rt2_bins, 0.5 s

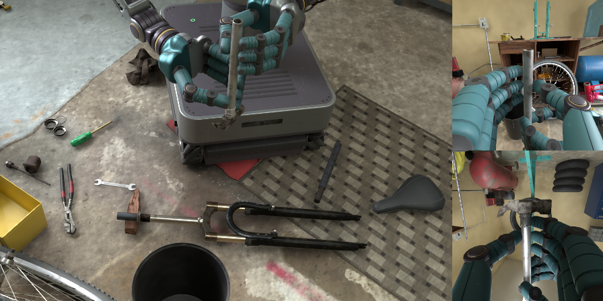R 499 -173 549, 86 51 -3, -51 86 -1, 16, tips 0 -26 231, 37 18 234, 0 18 234, -37 18 234. L 495 -161 687, 71 -71 2, -71 -71 -4, 21, tips 0 26 232, 37 -23 235, 0 -23 235, -37 -23 235. Camera 1372 -420 1402, -62 18 -76, 20 98 7

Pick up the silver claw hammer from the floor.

0 128 128 128 128 128 128 253 128 127 129 128 128 128 128 128 128 128 128 128 128 128 128 128 128 128 253 128 114 122 128 136 124 128 135 125 128 135 125
